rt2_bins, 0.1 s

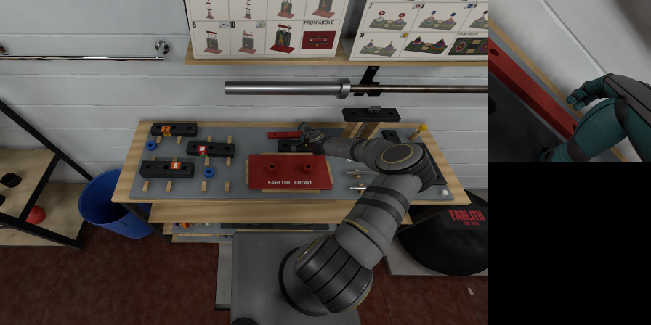R 627 -90 37, 29 -1 -96, 96 -1 29, 68, tips 13 -1 105, 18 79 105, 3 80 105. Base. Head 0 57. Camera 11 159 787, 54 0 -84, 0 -100 0

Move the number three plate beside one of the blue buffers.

0 128 121 128 128 128 128 39 128 128 128 128 128 128 128 128 128 128 128 128 128 128
